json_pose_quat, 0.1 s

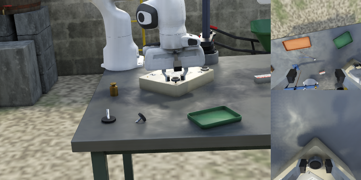R 399 -66 63, 0 0 -100, 27 -96 0, 38. L 623 293 300, 0 0 -100, 0 -100 0, 80. Camera 1753 177 504, -91 -26 -33, -25 97 -8
{"right": {"position": [0.399, -0.066, 0.063], "rotation": [0.002, -0.990, -0.139, 0.002], "gripper": 0.038}, "left": {"position": [0.623, 0.293, 0.300], "rotation": [0.000, -1.000, 0.000, 0.000], "gripper": 0.080}}

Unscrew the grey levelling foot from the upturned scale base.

{"right": {"position": [0.398, -0.066, 0.063], "rotation": [0.000, -0.996, 0.087, 0.001]}}
